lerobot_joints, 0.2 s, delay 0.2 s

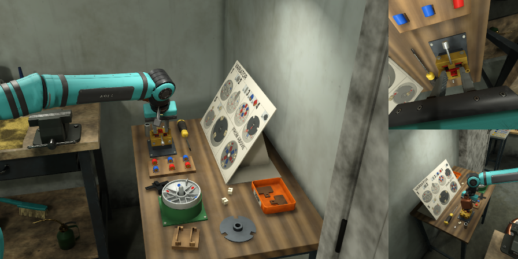R joints -37 5 97 20 70 -72, 563 462 86, -8 34 -94, -97 -23 0, 31. Camera 748 -791 826, -4 86 -51, 100 4 -2
{"j1.pos": -36.6, "j2.pos": 5.2, "j3.pos": 96.8, "j4.pos": 19.8, "j5.pos": 70.5, "j6.pos": -71.8, "grip.pos": 28}

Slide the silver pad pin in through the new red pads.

{"j1.pos": -35.0, "j2.pos": 4.2, "j3.pos": 96.2, "j4.pos": 10.1, "j5.pos": 75.6, "j6.pos": -70.3, "grip.pos": 28}
